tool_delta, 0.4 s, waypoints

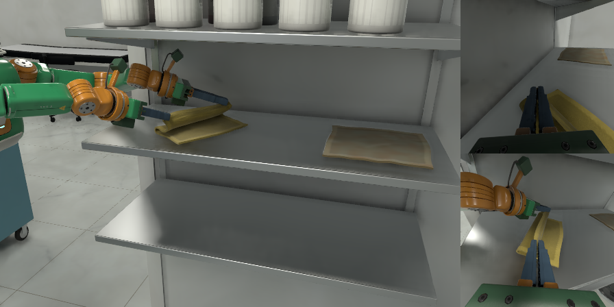R -158 272 919, 53 38 76, 82 -1 -57, 3. L -20 273 1066, 92 33 19, 20 1 -98, 4. Camera 1451, 0 37 93, 100 0 0

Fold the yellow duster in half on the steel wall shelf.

R498530502492499502499 L506525526498494499498
